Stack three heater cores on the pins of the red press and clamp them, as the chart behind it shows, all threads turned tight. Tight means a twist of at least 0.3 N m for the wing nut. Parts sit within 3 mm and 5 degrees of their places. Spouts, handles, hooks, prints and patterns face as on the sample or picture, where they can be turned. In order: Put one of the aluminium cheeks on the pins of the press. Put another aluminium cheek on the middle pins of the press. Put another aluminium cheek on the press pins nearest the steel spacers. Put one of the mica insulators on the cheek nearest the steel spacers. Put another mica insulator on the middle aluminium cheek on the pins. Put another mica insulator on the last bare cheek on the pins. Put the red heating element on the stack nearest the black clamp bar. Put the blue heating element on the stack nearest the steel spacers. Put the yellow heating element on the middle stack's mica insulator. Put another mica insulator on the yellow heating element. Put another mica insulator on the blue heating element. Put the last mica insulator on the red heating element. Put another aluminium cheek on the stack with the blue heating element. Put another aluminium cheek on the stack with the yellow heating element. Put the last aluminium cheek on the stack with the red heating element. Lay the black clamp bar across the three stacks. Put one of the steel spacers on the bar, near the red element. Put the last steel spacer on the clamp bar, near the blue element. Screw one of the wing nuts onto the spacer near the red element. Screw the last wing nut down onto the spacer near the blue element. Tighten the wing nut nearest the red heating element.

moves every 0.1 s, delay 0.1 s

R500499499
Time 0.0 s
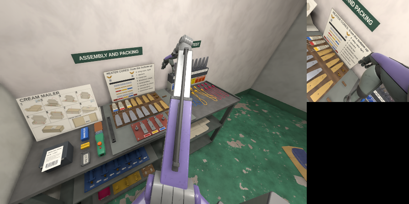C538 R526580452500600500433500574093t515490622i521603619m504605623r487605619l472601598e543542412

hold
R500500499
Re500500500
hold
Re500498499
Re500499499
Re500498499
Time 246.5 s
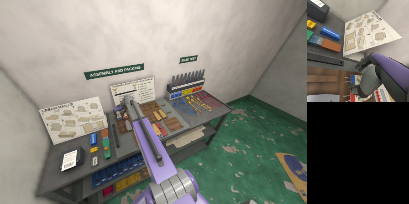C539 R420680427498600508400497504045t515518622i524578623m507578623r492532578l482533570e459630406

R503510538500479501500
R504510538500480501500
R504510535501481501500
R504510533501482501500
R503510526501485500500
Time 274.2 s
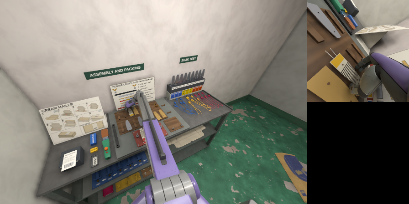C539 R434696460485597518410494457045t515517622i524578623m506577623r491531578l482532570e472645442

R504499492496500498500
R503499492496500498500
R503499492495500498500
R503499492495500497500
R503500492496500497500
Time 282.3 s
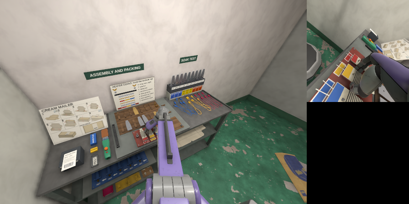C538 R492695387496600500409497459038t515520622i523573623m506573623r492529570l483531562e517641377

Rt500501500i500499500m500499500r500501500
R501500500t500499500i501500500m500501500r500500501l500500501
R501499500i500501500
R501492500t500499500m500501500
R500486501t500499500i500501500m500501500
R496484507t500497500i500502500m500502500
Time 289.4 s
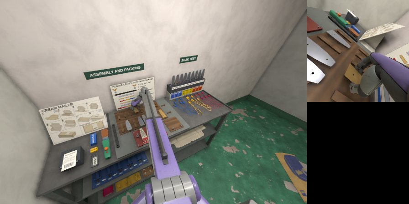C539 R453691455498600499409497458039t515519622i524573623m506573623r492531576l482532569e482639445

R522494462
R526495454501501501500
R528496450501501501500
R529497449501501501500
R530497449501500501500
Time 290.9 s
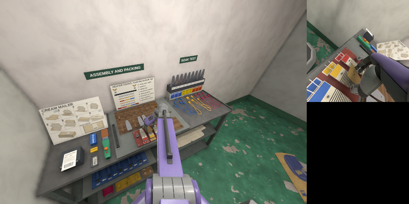C538 R490686391494600506408497461039t515519622i524573623m506573623r492531576l482532569e516634377

R504506493
R502506498
R501506500
R500506500
R500504500
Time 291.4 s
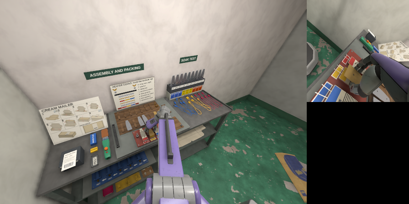C538 R492689386494600506408497461039t515519622i524573623m506573623r492531576l482532569e518637373

hold
hold
hold
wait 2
R499500500
hold
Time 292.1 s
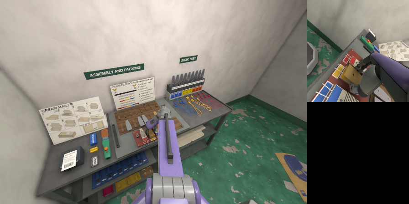C538 R492690386494600506408497461039t515519622i524573623m506573623r492531576l482532569e518637373

R500500500
hold
hold
hold
R500501500
R500502500
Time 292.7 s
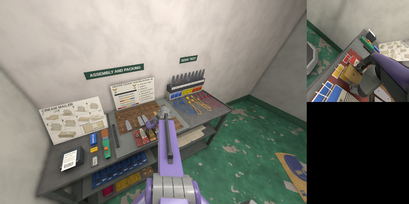C538 R492691387494600506408497461039t515519622i524573623m506573623r492531576l482532569e518638373

R500503500
R500503500
R500503500
R500502500
R500502500
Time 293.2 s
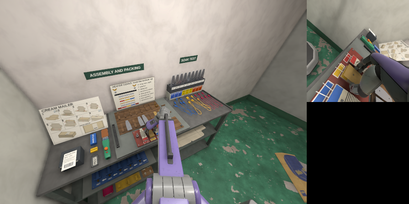C538 R492692387494600506408497461039t515519622i524573623m506573623r492531576l482532569e518639373

R500502500
R500502500
Rt499502500
R500501499t500502500i500502500m500502500r500501502l500500502
hold
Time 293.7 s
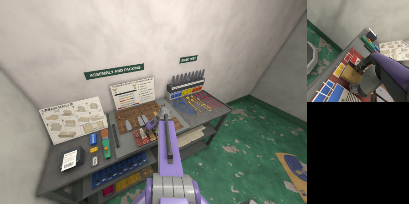C538 R492693387494600506408497461038t515519622i524572623m506573623r492531576l482532569e518640373

Rm500501500
Rt500503499
hold
R500500500t500500499i500503499m500503500
R500501500t500499500i500503500
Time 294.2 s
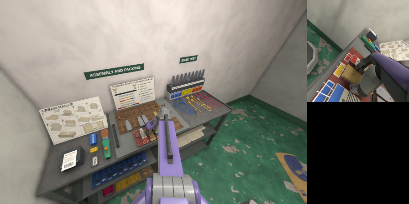C538 R492693387494600506408497461040t515520622i524574623m506574623r492532578l481532571e518640373

Rt500499500i500503500m500503500
R500501500t500499500
R500497500t500499500
R500491500
R500483499
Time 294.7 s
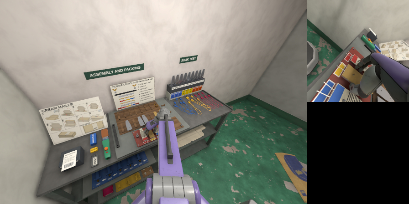C538 R492694387494600506408497461045t515518622i524578623m506578623r492532578l481532571e518640373

R500478499
R500473500
R500468500
R500469503
R500476507
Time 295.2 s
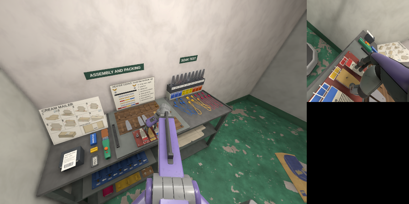C538 R492681387494600506408497461045t515518622i524578623m506578623r492532578l481532571e518629373

R500485508500500500500
hold
hold
hold
hold
B497496501
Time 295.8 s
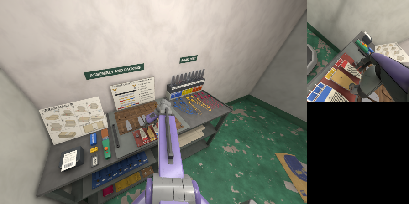C538 R492676389494600506408497461045t515518622i524578623m506578623r492532578l481532571e518626375

B492489504
B487481507
B482473509
B477466512
B473460514
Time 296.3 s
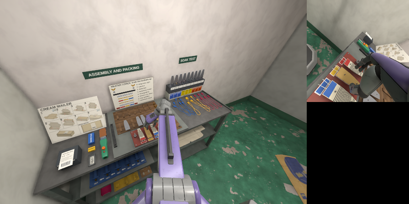C539 R493677390494600506408497460045t515518622i524578623m506578623r492532578l481532571e520627376

B469455516
B467451517
B465447519
B463445520
B463445519
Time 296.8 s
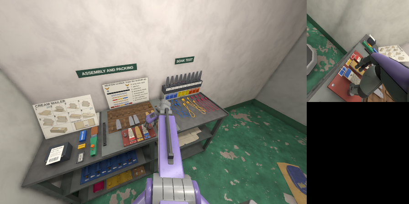C539 R499671391494600506408497460045t515518622i524578623m506578623r492532578l481532571e528621378

B464446519
B465447519
B466450518
B469454516
R500499500 B473460514
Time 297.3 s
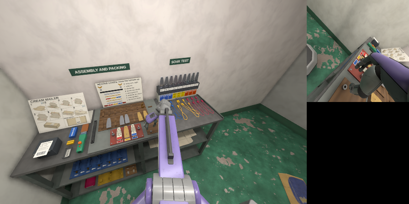C538 R497672392494600506409497459045t515518622i524578623m506578623r492532578l481532571e524622379

B477466512
B481473510
B486480507
B492488504
hold
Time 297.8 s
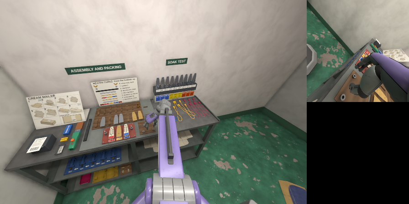C539 R494674389494600506409497460045t515518622i524578623m506578623r492532578l481532571e519624376

hold
R499500500
hold
hold
hold
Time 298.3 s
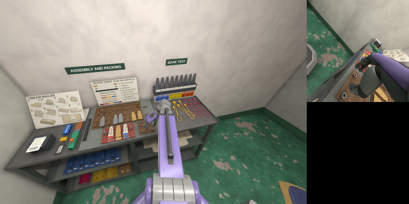C539 R494675388494600506408497461045t515518622i524578623m506578623r492532578l481532571e520625375

R496501507
R491503515499501500500
R485506527498502499500
R481508535497503499500
R477510542497504499500
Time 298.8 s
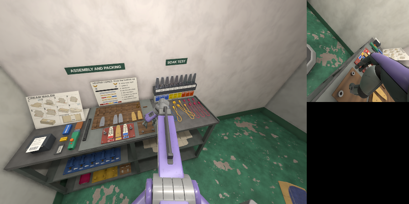C539 R490676394494600505408497462045t515518622i524578623m506578623r492532578l481532571e517626380

R474511546497505499500
R473511549497505499500
R472511550498504499500
R473511550498504499500
R472511549498504498500
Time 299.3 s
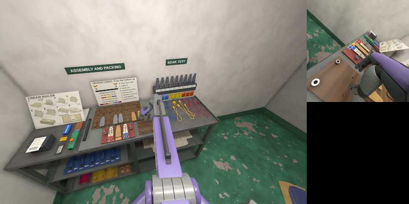C538 R481678417497600499405497469045t515518622i524578623m506578623r492532578l481532571e509628404

R475511545498505499500
R477511540498504499500
R483510532498503499500
R488509523499502499500
R494508512
